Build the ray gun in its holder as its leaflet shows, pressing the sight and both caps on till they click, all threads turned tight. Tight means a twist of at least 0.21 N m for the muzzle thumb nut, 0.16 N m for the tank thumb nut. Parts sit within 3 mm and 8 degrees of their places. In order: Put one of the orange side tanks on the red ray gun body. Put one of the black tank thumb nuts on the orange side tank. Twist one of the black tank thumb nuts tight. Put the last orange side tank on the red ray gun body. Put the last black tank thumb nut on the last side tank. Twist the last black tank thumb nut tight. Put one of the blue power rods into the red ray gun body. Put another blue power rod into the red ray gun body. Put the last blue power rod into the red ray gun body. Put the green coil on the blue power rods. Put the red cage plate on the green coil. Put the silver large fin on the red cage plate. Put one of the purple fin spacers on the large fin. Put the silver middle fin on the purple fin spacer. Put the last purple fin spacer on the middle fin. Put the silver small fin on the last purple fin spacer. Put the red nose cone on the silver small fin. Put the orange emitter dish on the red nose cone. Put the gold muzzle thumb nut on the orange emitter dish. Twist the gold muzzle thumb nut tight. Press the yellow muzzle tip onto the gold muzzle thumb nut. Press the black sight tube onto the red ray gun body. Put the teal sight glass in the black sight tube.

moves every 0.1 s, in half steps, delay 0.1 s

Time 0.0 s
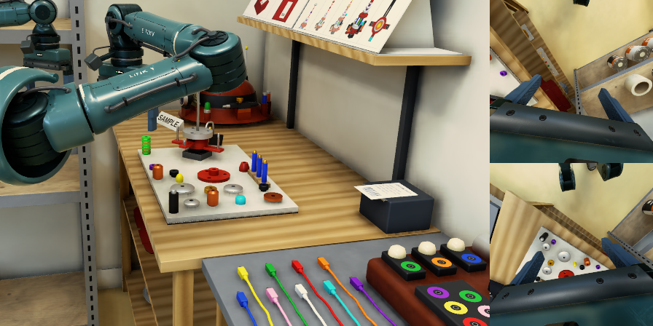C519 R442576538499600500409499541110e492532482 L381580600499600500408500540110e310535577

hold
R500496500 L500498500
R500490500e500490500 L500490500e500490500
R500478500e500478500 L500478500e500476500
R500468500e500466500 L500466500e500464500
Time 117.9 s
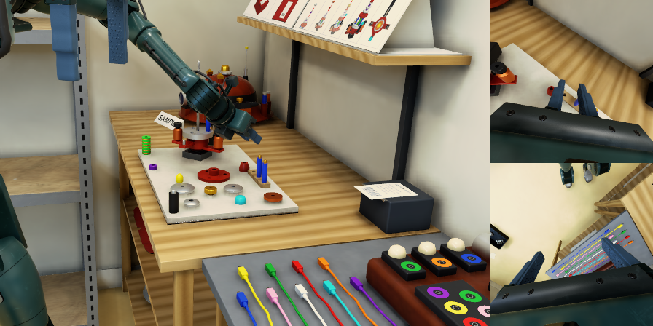C519 R462524404500600501520499598110e418480343 L512598588558559556569501427025e428522588

L518512480502514499500
L508516491502508499500
L505516496
L500508500
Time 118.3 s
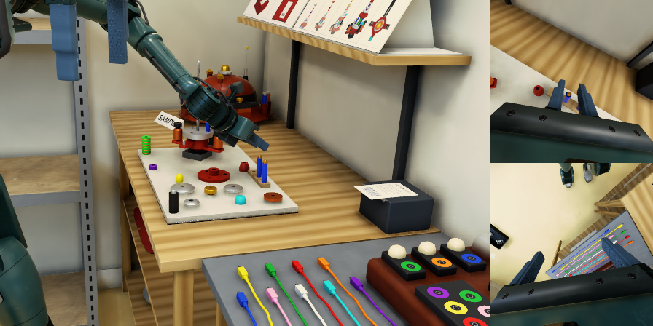C519 R462524404500600501520499598110e418480343 L515601584564557551561501421025e429524587

hold
hold
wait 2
L500512500
L500526500
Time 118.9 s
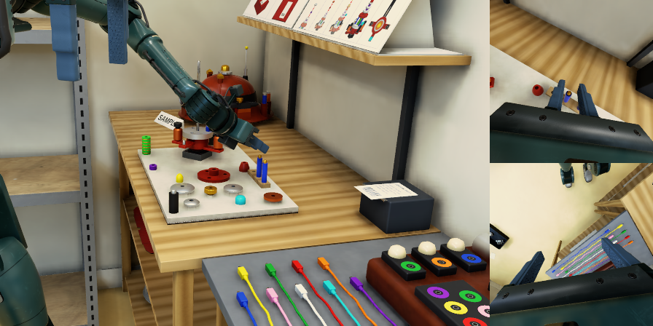C519 R462524404500600501520499598110e418480343 L515602584564557551561501421025e429524586

L500538500
L500540500
L500532500
L500518500
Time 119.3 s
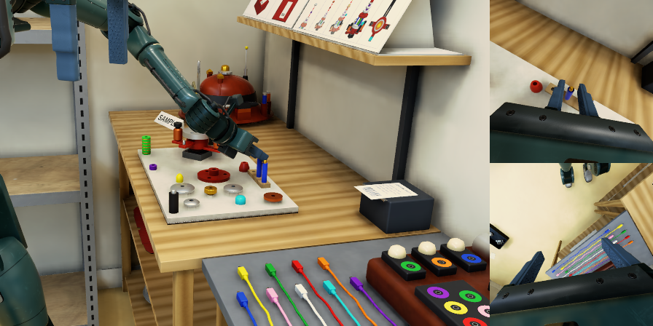C519 R462524404500600501520499598110e418480343 L515609584564557551561501421025e430529584

L500508500
hold
hold
L500498500500500500482
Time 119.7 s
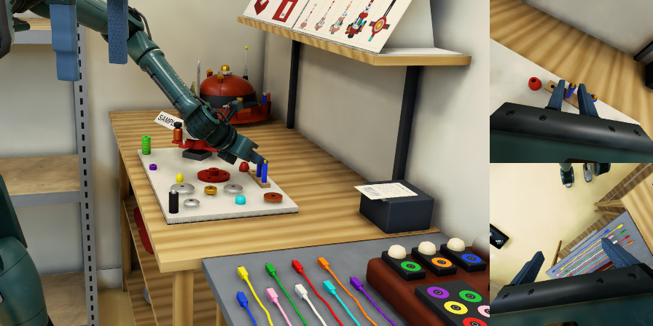C519 R462524404500600501520499598110e418480343 L515611584564557551561501421025e430530584

hold
hold
hold
L500498500
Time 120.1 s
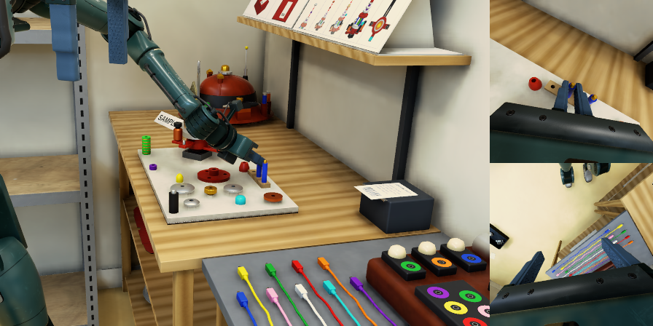C519 R462524404500600501520499598110e418480343 L515611584564558551561501421012e430530584

L500486500
L499474498500500500495
L492468494
L480472482
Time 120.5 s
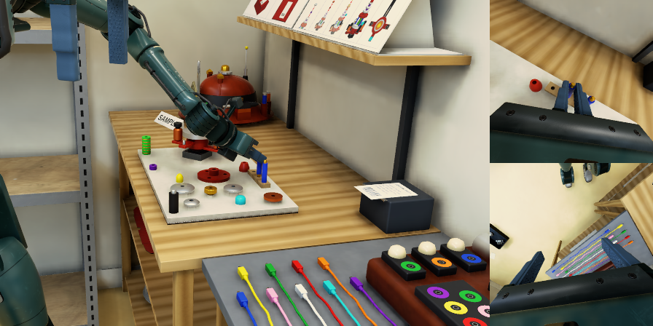C519 R462524404500600501520499598110e418480343 L515607584564558551561501421012e429527585

L460484468500498500500
L443494456
L433494469500498500500
L432490493500498500500
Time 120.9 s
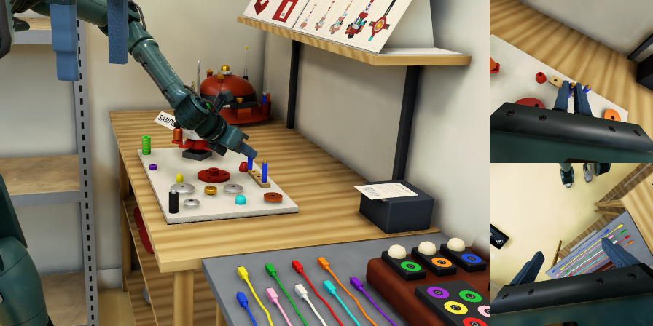C519 R462524404500600501520499598110e418480343 L506604577564558551562501422012e426524588

L430482529500496500500
L428476554
L426472571
L427472575500498500500
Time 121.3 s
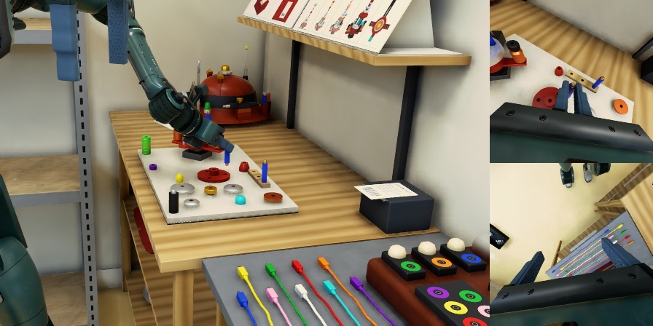C519 R462524404500600501520499598110e418480343 L491600584563558552564500423012e419510592

L427472578500496500500
L426470577
L426470577501498502500
L426470577501496502500
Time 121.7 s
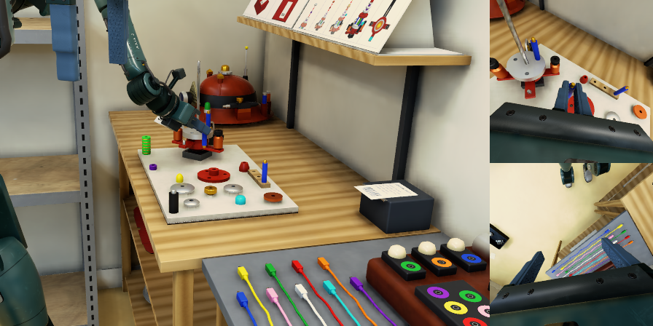C519 R462524404500600501520499598110e418480343 L476593601562558553565500424012e413493593

L426472577500496500500
L432472574e474448490
L452476571500498500500
L477482566500496500500
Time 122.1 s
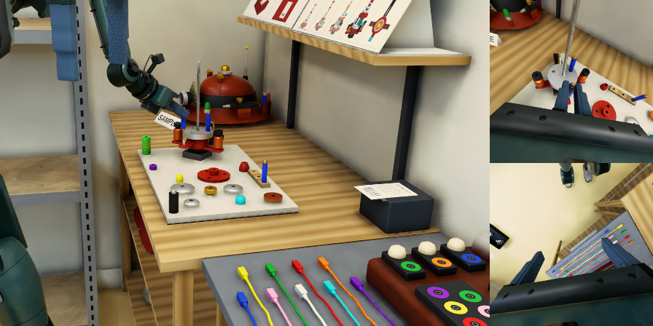C519 R462524404500600501520499598110e418480343 L461587617561558554566501425012e408482591

L511490564
L538496562
L546502550500498500500
L538508536
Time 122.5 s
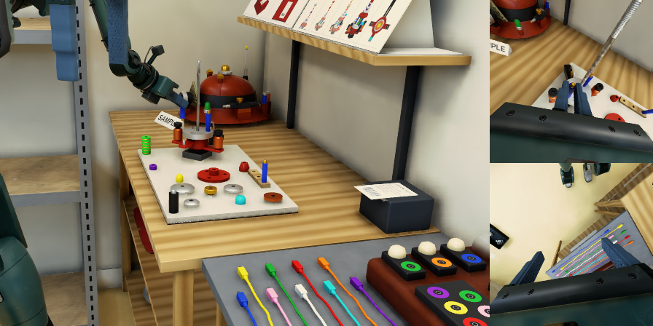C519 R462524404500600501520499598110e418480343 L465585630560558555567501426012e408483591

L522514521
L509518508
L501514502
L500506500
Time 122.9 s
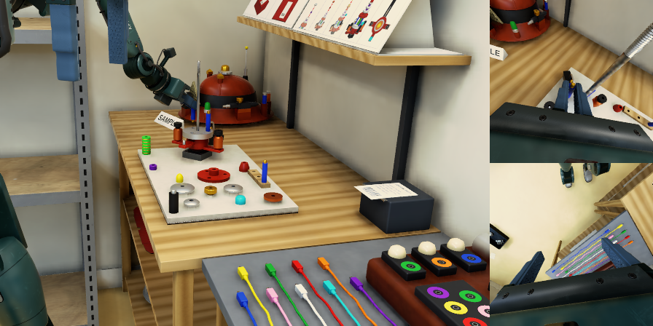C519 R462524404500600501520499598110e418480343 L469589634560558556568501427012e410487592

hold
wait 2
L500502500
L499504498
L499508498
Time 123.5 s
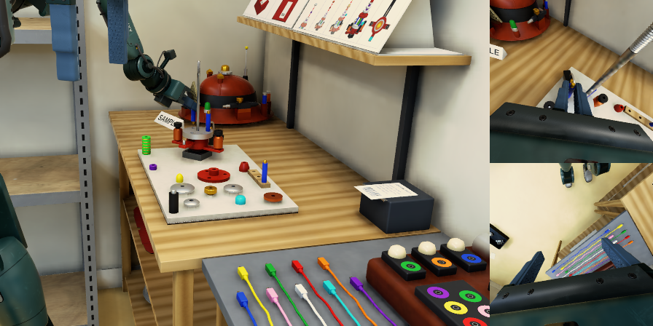C519 R462524404500600501520499598110e418480343 L469589634560558556568501427012e410487592

L499510498
L500512500
L500512500
L500514500
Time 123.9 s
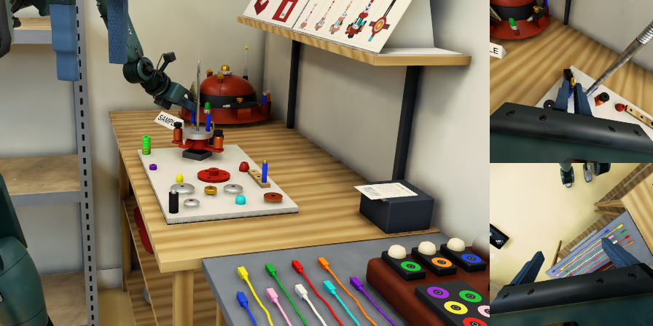C519 R462524404500600501520499598110e418480343 L469591633560558556568501427012e411489592

L500516500
hold
L500504500
L500500500
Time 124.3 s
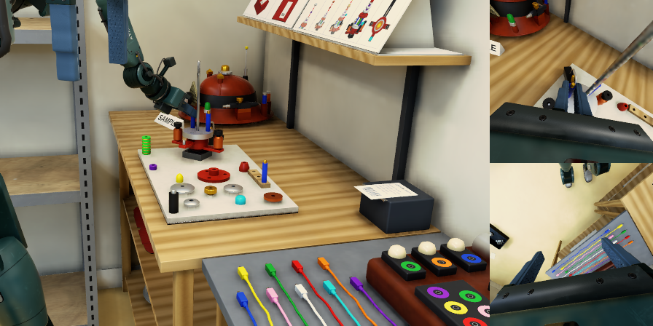C519 R462524404500600501520499598110e418480343 L469594633560558556568501427012e411491593

hold
L500500500500500500510
L500500500500500500508
hold
hold
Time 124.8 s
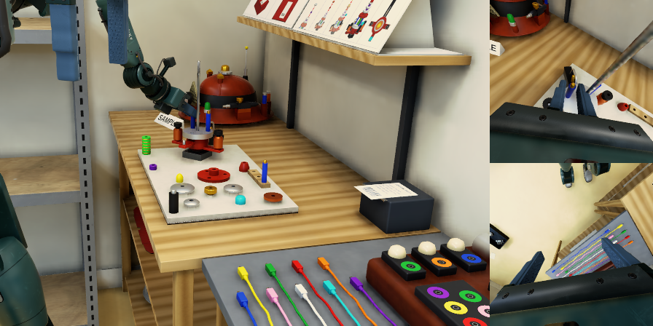C519 R462524404500600501520499598110e418480343 L469594633560558556568501427019e411491593

L499498498
L494492492
L484484484500500500506
L480480472
